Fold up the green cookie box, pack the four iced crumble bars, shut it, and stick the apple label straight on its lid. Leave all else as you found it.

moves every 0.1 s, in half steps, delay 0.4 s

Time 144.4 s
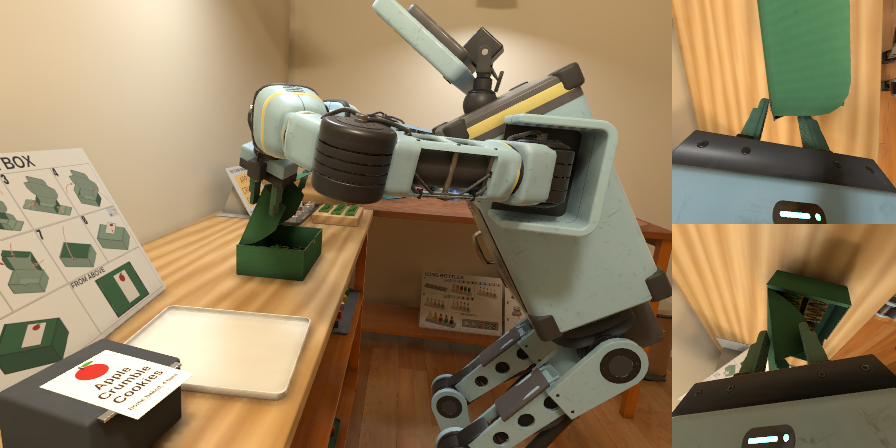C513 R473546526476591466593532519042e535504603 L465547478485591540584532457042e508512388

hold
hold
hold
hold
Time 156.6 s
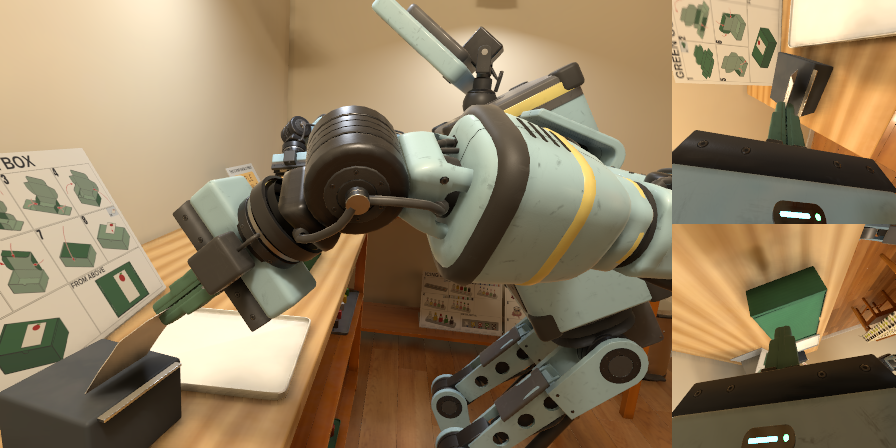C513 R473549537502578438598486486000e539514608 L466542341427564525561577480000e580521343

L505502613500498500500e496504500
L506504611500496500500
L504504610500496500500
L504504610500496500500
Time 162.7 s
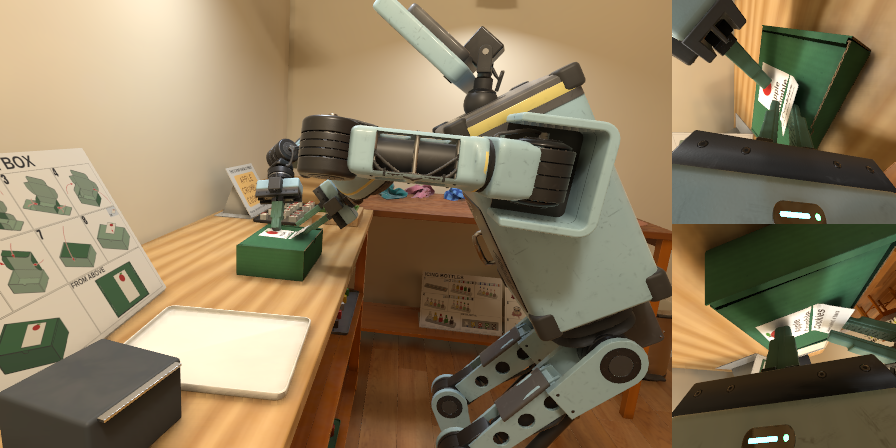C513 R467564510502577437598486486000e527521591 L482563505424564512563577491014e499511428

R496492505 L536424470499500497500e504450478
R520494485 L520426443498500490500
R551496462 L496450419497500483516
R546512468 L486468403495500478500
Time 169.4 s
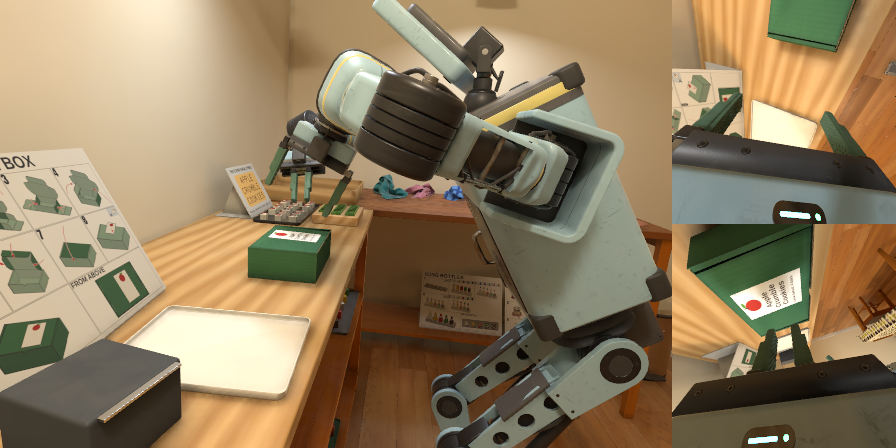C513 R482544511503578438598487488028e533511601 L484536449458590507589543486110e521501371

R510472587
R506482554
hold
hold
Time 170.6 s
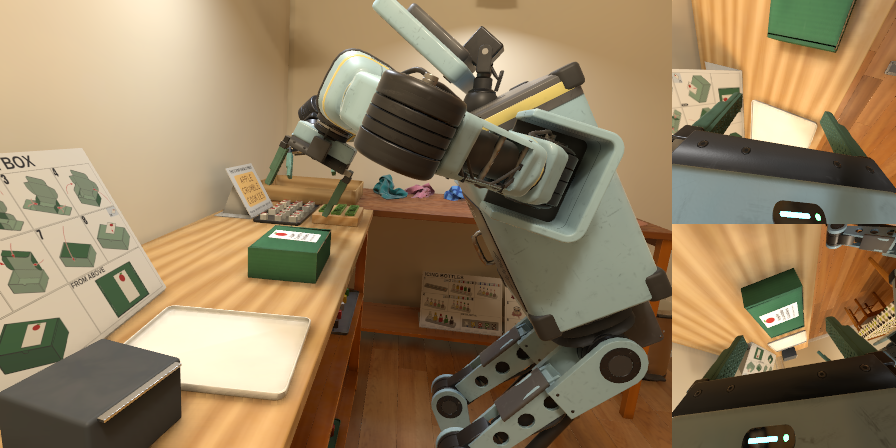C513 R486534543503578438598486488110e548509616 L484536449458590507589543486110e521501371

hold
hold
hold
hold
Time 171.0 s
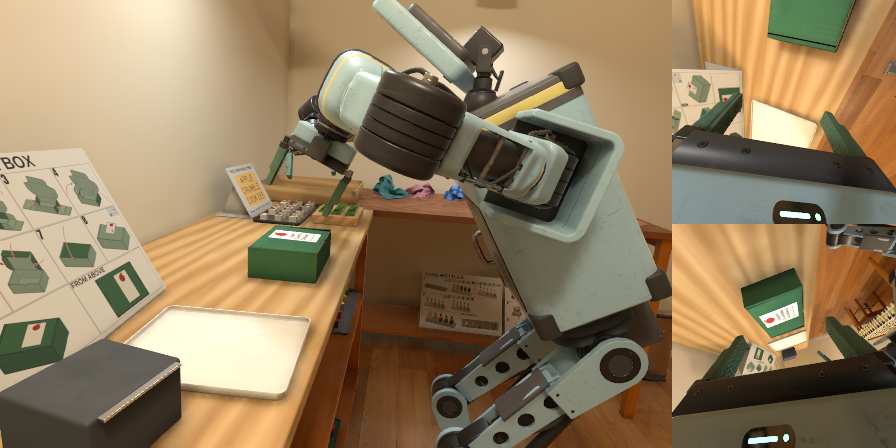C513 R486534543503578438598486488110e548509616 L484536449458590507589543486110e521501371

done
